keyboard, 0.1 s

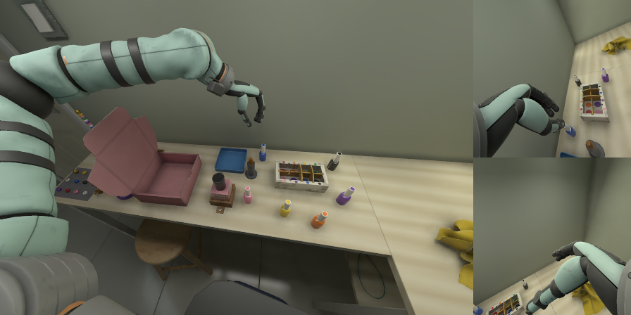R 311 72 67, -37 66 65, 89 4 46, 81, tips 13 -10 103, 18 89 104, 3 90 105. L 26 253 351, 16 97 -17, -86 5 -51, 15, tips 13 -26 105, 18 -53 106, 3 -53 105. Base. Head 19 36. Camera 474, -6 75 66, 100 8 0

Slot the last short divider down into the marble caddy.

L> a18 r9 w4 q4
